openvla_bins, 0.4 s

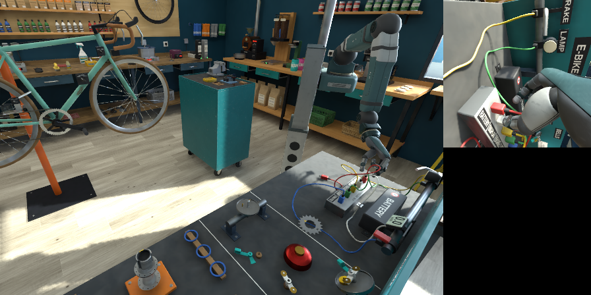R 586 96 893, -56 83 0, 59 40 -70, 16, tips 15 25 124, 16 69 125, 6 43 72. Base. Camera 597, 2 -87 -49

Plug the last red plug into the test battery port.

125 70 110 125 150 120 43 128 129 128 128 126 128 128 128 128 128 128 128
